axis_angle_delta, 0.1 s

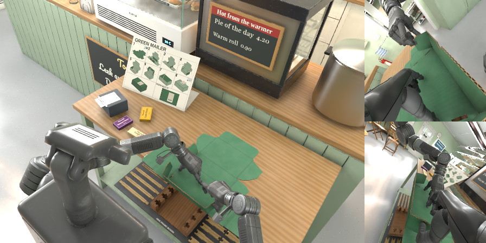R 443 -103 869, 8 25 -97, 29 92 26, 29, tips 16 16 107, 16 78 108, 7 44 74, -10 40 66, -21 39 59. L 517 41 812, 15 0 -99, -3 100 -1, 73, tips 15 14 122, 15 -104 124, 7 -44 75, -10 -40 66, -21 -39 59. Base. Camera -140 -371 1896, 58 42 -70, 62 -78 5

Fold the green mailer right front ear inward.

right position: -0.5 2.6 0.4; rotation: 0.26 -0.01 0.97 9.8; gripper: 2.9; thumb: 0.0 0.0 0.0; index: 0.0 -0.1 0.0; middle: 0.0 0.0 0.0; ring: 0.0 0.0 -0.1; little: 0.0 0.0 0.0
left position: -0.1 0.2 -1.2; rotation: 0.75 0.66 0.03 0.8; gripper: 5.8; thumb: 0.1 -0.6 0.2; index: 0.1 -0.3 -0.1; middle: 0.0 0.0 0.0; ring: 0.0 0.0 0.0; little: 0.1 0.0 0.0
base: 0.0 0.0 0.0
